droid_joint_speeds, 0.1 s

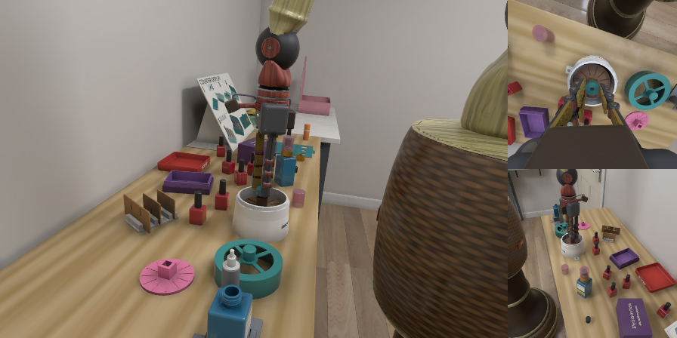R joints -12 12 46 107 0 14 150, 434 84 109, 1 0 -100, -67 74 -1, 27. Torso joints 362. Base. Camera 94 646 382, 52 -78 -34, -82 -57 7

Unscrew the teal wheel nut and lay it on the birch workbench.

[0.03, 0.01, -0.01, -0.01, 0.08, 0.03, -2.16, 1.00, 0.000, 0.000, 0.000, 0.00]
